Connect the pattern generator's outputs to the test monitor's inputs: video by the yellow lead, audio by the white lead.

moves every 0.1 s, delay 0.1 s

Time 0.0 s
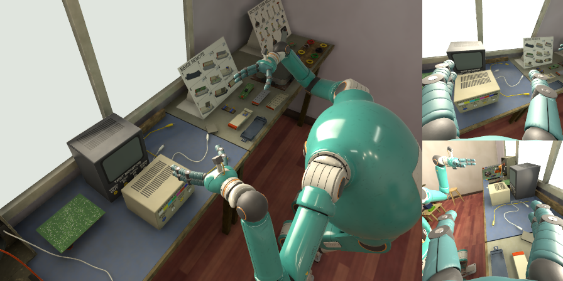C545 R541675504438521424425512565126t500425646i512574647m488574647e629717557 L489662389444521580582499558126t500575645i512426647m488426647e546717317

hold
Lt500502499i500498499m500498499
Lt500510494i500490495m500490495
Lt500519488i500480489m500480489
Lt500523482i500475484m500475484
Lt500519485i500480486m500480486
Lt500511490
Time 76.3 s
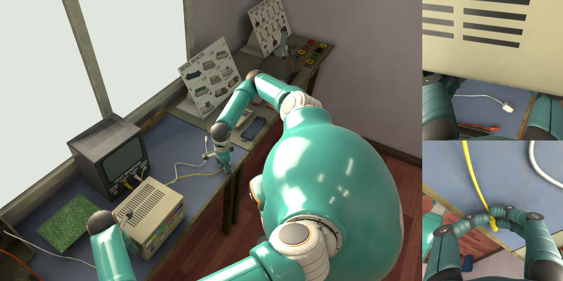C545 R513744449509599511465493593002t500487629i512503630m488511630e547675506 L428729361497597523587514453091t500554646i512446646m488447647e469660285

R501497501t500510494i500493496m500492496 L526498543
R501493501500499501500t500510494 L525498543
R500491501500497501500i500492496m500492497 L524498541
R498490499500494500500t500511493m500491496 L522498537504502498500e494501520
R495489495499490500500 L519498531e496501515
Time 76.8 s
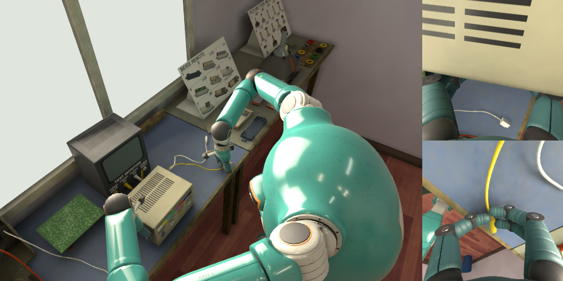C545 R513741449508599512462492592001t500488629i512503630m488510630e546673506 L435729373497597523588514454091t500555646i512447646m488447647e466661293

R493489492499487500500t500512493i500491495 L517498527504501498500t500499500i500501501
R492491491500486500500t500512492m500491495
R492492491500486500500i500491494m500490495 L512498519
R492493492500488500500t500513492i500490494 L508498515
R494494493500491500500 L505498510t500499500
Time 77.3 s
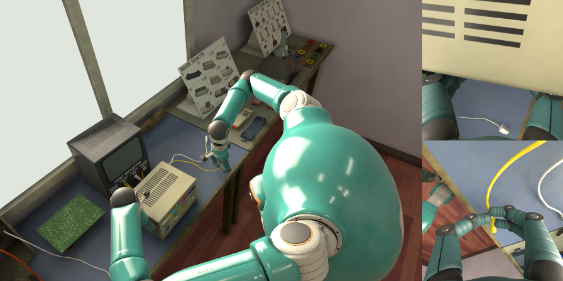C545 R508736444505599513441492580000t500489630i512502630m488509630e538674503 L437729377498597524588514454091t500555645i512447647m488447647e466661294

R496495495500494500500t500513491 L503498507
R498496497t500514491i500489493m500489494 L502498504t500498500
L501498503
R500500500t500514490m500488494 Lt500498500
hold
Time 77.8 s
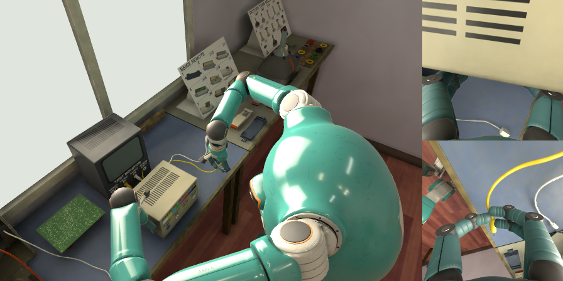C545 R507734442504599514435492576000t500489630i512502631m488509630e536674502 L437729378499597526587514453090t500555645i512448647m488447647e466661294

hold
hold
R501499496500498500500 L501499501
R501498489499495500500 L500499500
R502497480499491499500 L499499499i500499499
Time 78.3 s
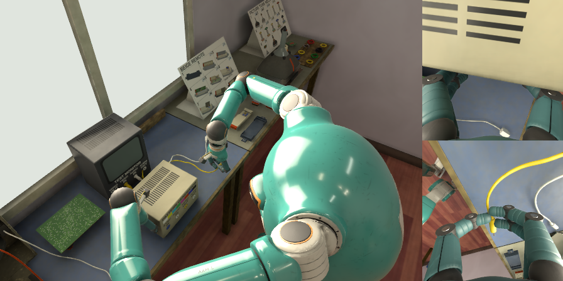C545 R507734440504599514433492574000t500489630i512502631m488509630e534675500 L437729378499596526587514453089t500554645i512448647m488447647e466661294

R503497473500486499500 L499500498
R503497466500479500500e468505478
R501498461499473499500e463498474 Lt500501500
R499498461499470499500e464498471
R498499463499468499500e464492470
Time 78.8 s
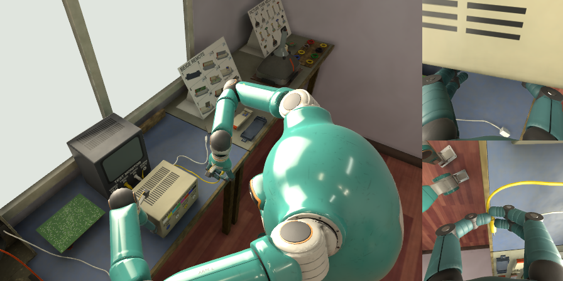C545 R508732423500599513411494545000t500489630i512502631m488509630e517677488 L437729377499596527587514453090t500554645i512447646m488447647e466661293

R496500465499467498500e468491471
R493500466499467498500e474496471
R491501467499468498500e478499471
R490502469499468498500e481498472
R488502470499467499500e483496474
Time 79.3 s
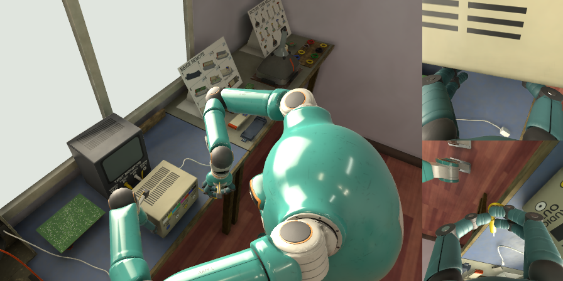C545 R504733405496599511401497485000t500489630i512502631m488509630e503674472 L437729377499596526587514453090t500554645i512447646m488447647e466662293

R485503470500467499500e484495474
R482505470500468498500e486495475
R478504472500470498500
R477505477499475499500
R478505483499480499500
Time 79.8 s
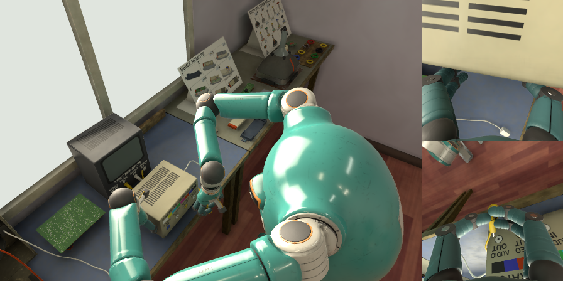C545 R494735391493599509425500433000t500489630i512501631m488509630e496671460 L437729377499596527587514453090t500554645i512447646m488447647e466661293

R482504490499487500500
R488503495499494500500
R493501498
hold
hold
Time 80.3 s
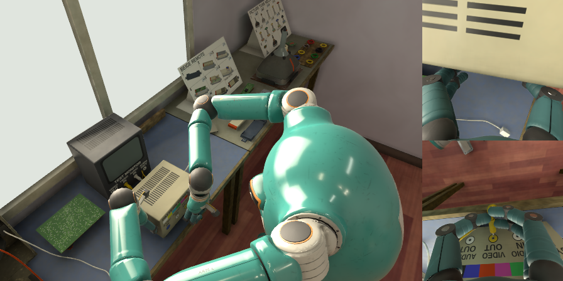C545 R487736388492599507438500422000t500489630i512501630m488509630e495670458 L437729377499596527587514453090t500554645i512447646m488447647e466661293

hold
R499500500499501499500
R498501502498501498500
R497501504497501497500
R497501505497501496500
R497501504498501496500
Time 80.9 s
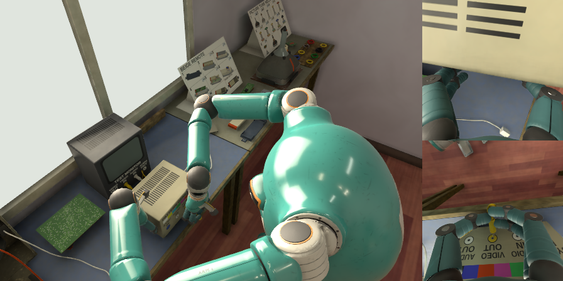C545 R486737388496600504438500422000t500489630i512501630m488509630e496671460 L437729377499596527587514453090t500554645i512447646m488447647e466661293

R496501504
R496500504
R496500503
R497499503
R497498502
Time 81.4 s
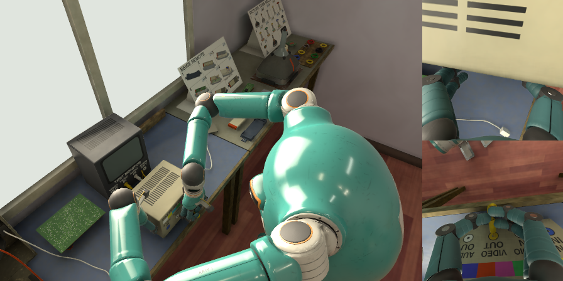C545 R484737390498600503437501422000t500489630i512501630m488509630e497671462 L437729377499596527587514453090t500554645i512447646m488447647e466661293

R496498502
R495498503t500515489i500489493m500488493
R494498504
R494499503
R494499504500500501500
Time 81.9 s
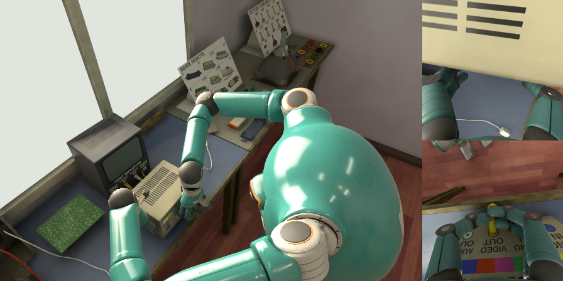C545 R483736391499600502437501422000t500489630i512501630m488509631e497670463 L437729377499596527587514453090t500554645i512447646m488447647e466661293

R493499504
R494499504
hold
hold
R497499501
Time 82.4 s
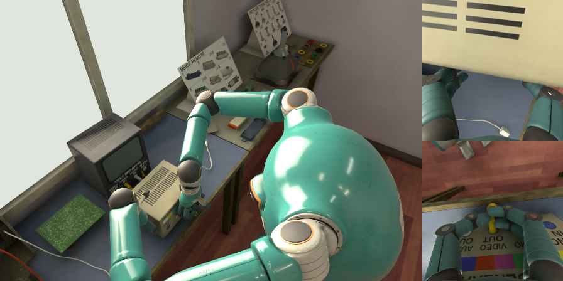C545 R482736392499600502437501422000t500489631i512501630m488509631e497670463 L437729377499596527587514453090t500554645i512447646m488447647e466661293

R499499500
R500499499
R502499498
R502499498499500500500
L500500500
hold
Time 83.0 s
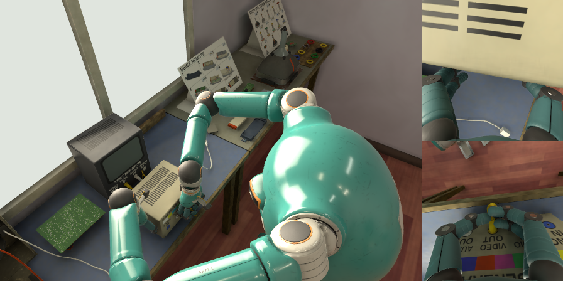C545 R482736392498600502437500422000t500489631i512501630m488509631e497670463 L437729377499596527587514453090t500554645i512447646m488447647e466661293

R501500499
hold
hold
hold
hold
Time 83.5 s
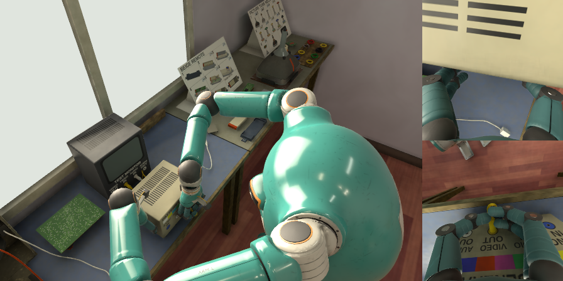C545 R482736391498600501437500422000t500489631i512501630m488509631e497670463 L437729377499596527587514453090t500554645i512447646m488447647e466661293

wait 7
R503500498
R505500497
R507500495
R509501493
R510501494t500515490
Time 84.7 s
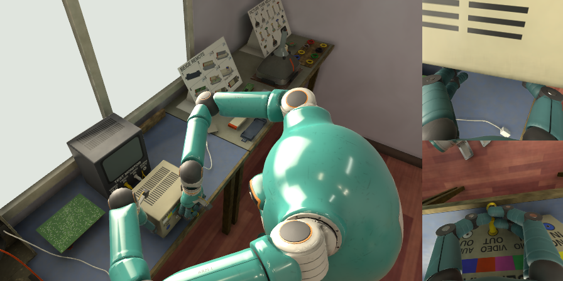C545 R484736390498600501437500422000t500489630i512501630m488509631e497671462 L437729377499596527587514453090t500554645i512447646m488447647e466661293

R507501496501500500500
R506501496
R504501496
R503500498m500488493
R501500499
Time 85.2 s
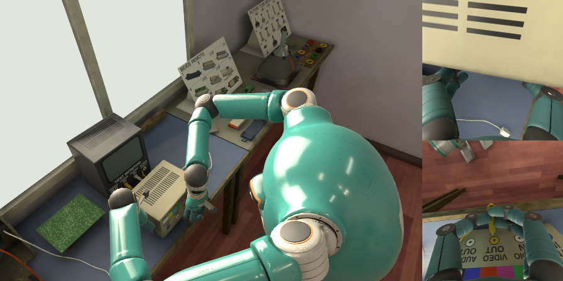C545 R487737388498600502437501422000t500489630i512501631m488508631e496672460 L437729377499596527587514453090t500554645i512447646m488447647e466661293

hold
hold
hold
R499500501500499500500
R497500502500497499500
R496499503499497499500
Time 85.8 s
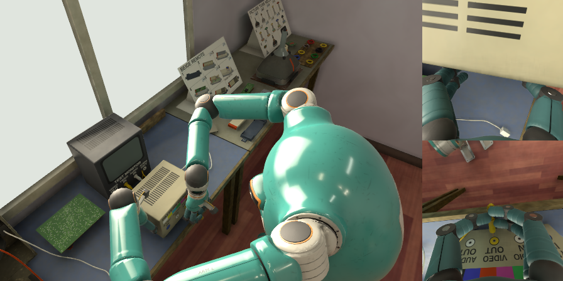C545 R487737388499600502439501421000t500489630i512501631m488508631e496672461 L437729377499596527587514453090t500554645i512447646m488447647e466661293

R496499504499497499500
R496499504
R496500503500498500500
R496500503
R496500503i500488492
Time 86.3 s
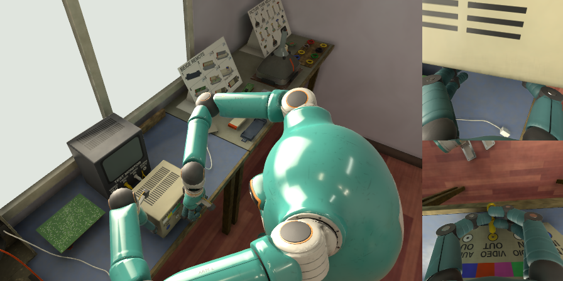C545 R485737390500600501442501418000t500490630i512501631m488508631e497671463 L437729377499596527587514453090t500554645i512447646m488447647e466661293

R496499503
R496499503
R495499503
R494499503
R494499504
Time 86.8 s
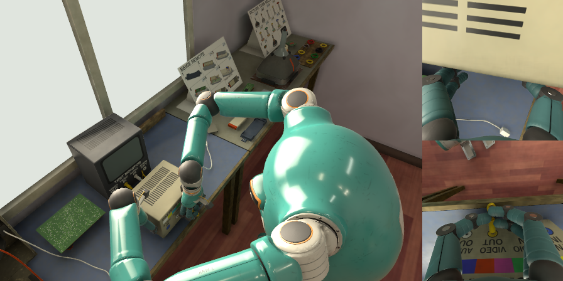C545 R483736391500600501442501418000t500489630i512501631m488508631e497670463 L437729377499596527587514453090t500554645i512447646m488447647e466661293

R494499504e499494502
R493500505
R493500504501500501500
R494500504
hold
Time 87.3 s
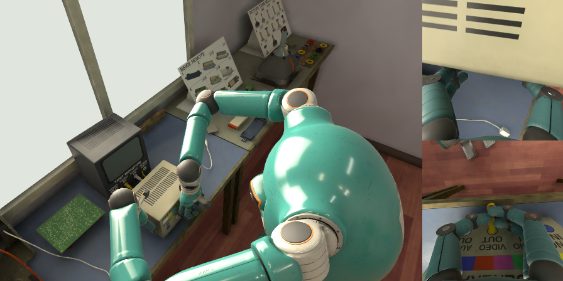C545 R482736392500600501442501418000t500489630i512501631m488508631e497669464 L437729377499596527587514453090t500554645i512447646m488447647e466662293

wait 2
R496500503
R498500501
R499500500500500500500
R501500499
hold
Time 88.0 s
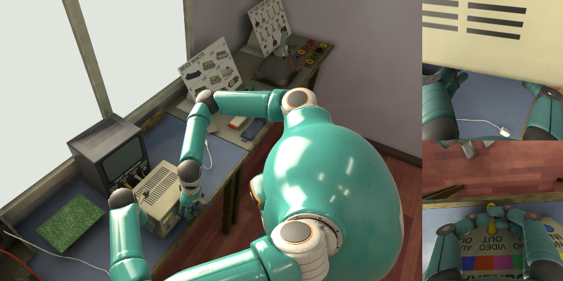C545 R482736392500600501442501419000t500489630i512501631m488508631e497669464 L437729377499596527587514453090t500554645i512447646m488447647e466661293

Rt500514490i500489493m500489493
Rt500511493i500492495m500492495
Rt500510494i500493496m500493496
Rm500492495
Rt500512492i500491494m500491494
hold
R500500500t500508494i500497496m500495496
R499500501t500499497i500508499m500503498
R498500501t500493500i500514500m500509500
R498500501t500491501i500515500m500509500
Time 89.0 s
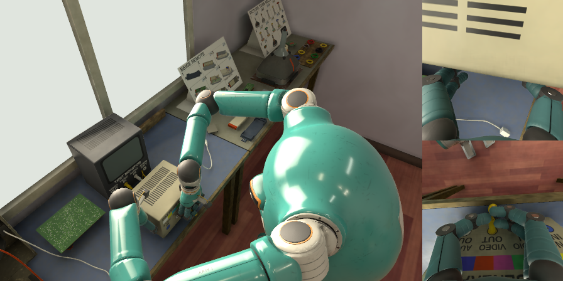C545 R482736392500600501442501418003t500488629i512506630m488511630e497669464 L437729377499596527587514453090t500554645i512447646m488447647e466662293

Rt500491502i500515501m500508501
R500499501t500495500i500509500m500504500
R502494499t500499499i500502500m500501500
R505488498t500501499
R514485502
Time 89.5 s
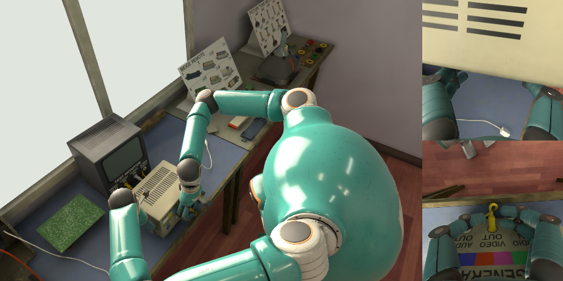C545 R483734392500600501442501418021t500481630i512519630m488518631e497668464 L437729377499596527587514453090t500554645i512447646m488447647e466662293

R524485509
R533491520i500499500
R537499530
R532505539500501499500
R524508545500502499500
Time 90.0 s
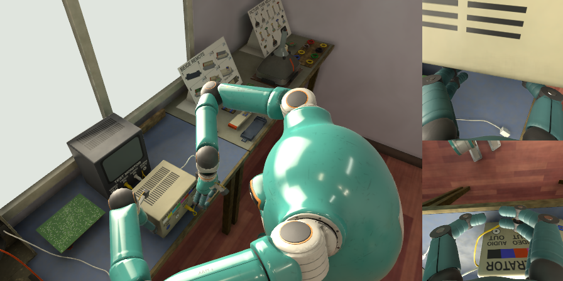C545 R499730404499600501442500419019t500481630i512518630m488518631e504666478 L437729377499596527587514453090t500554645i512447646m488447647e466662293

R517510548501505498500
R513510550501508499500e539489541
R511508552501512499500e544484540
R510505552501515500500e548482537
R506501551501517502500e549479532
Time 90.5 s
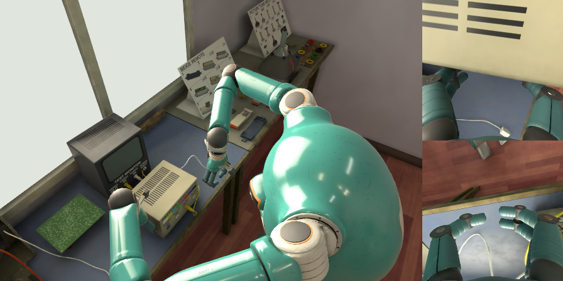C545 R507735431501600502428502431019t500481630i512518630m488518631e527660500 L437729377499596527587514453090t500554645i512447646m488447647e466661293

R503499549501518502500e546476526
R498497548501518503500
R494497547501518504500
R489496546502517504500
R485496547503517504500
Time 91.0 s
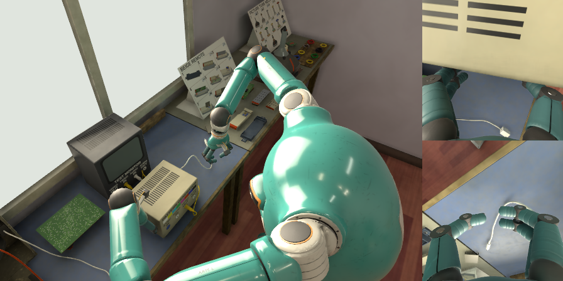C545 R505733457496600504409498458019t500481630i512517630m488518631e550648510 L437729377499596527587514453090t500554645i512447646m488447647e466661293

R482497548503516504500
R481500546503514504500
R481506542502511504500
R484512535502508503500
R490514521
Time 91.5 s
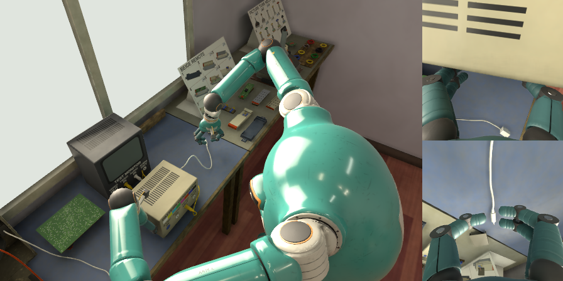C545 R495735481491599510402493481019t500481630i512517630m488518631e557644511 L437729377499596527587514453090t500554645i512447646m488447647e466661293

R496513508501502500500
R499508501
R500503500
hold
hold
hold
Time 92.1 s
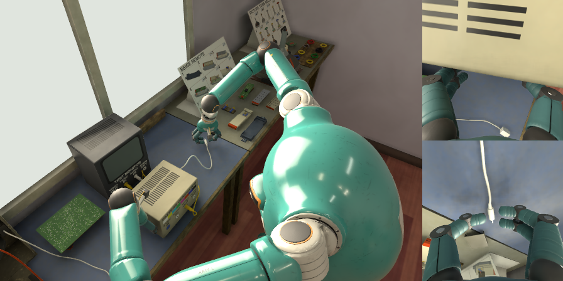C545 R494739483491599511402493483019t500481630i512517630m488518631e556646511 L437729377499596527587514453090t500554645i512447646m488447647e466661293

R500501499500499501500
R501503498500498501500
R502505498500497500500
R502505497500497500500
R501505498500498500500
R501506499
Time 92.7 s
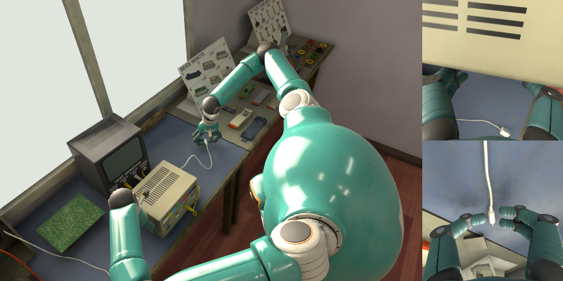C545 R495741482490599510403492479019t500481630i512517630m488518631e555647511 L437729377499596527587514453090t500554645i512447646m488447647e466661293

R500506500
R500506500
R500506500
R500505500
R500505500
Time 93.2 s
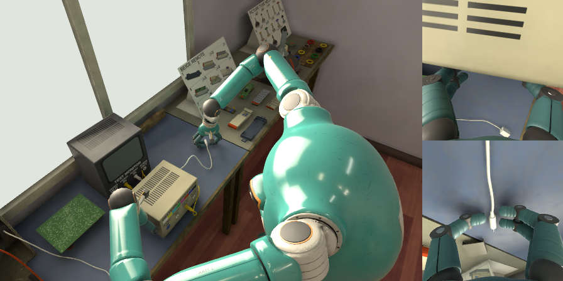C545 R495744482490599510403492478019t500481630i512517630m488518631e555649511 L437729377499596527587514453090t500554645i512447646m488447647e466661293

R500506500
R500499500
R500499500
hold
hold
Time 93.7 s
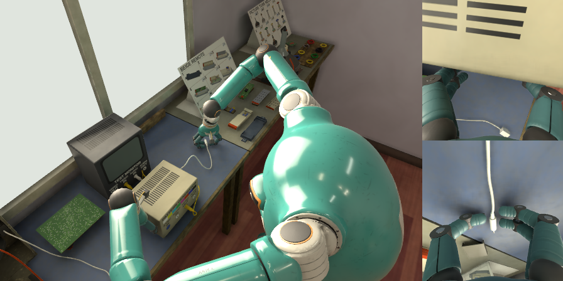C545 R495745482490599510403492478019t500481629i512518630m488518631e555649511 L437729377499596527587514453090t500554645i512447646m488447647e466662293

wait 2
Rt500504500i500495500m500495500
hold
Rt500504500m500495500
Rt500503500i500495500m500495500
Rt500503500i500495500m500495500
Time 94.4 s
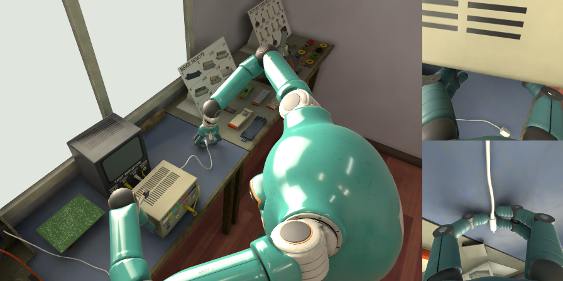C545 R495745482490599510403492478010t500486629i512513630m488512631e555649511 L437729377499596527587514453090t500554645i512447646m488447647e466661293

Rt500503500m500495500
Rt500501500i500495500m500499500
Rt500499500i500495500
Ri500495500
Ri500495500
